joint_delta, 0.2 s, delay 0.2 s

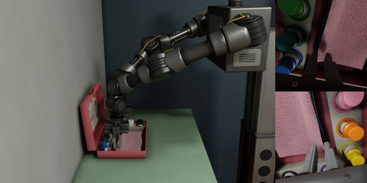R joints 73 -5 -128 40 -52 15 60, 597 -100 43, 0 1 -100, 100 -7 0, 15. L joints 70 -7 -121 28 -58 14 40, 611 109 44, 1 0 -100, -100 7 -1, 16. Torso joints 940. Camera 546 1438 723, -3 -95 -30, -100 4 -2

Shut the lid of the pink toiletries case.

R549538542604466461528500 L548556564638459432537500
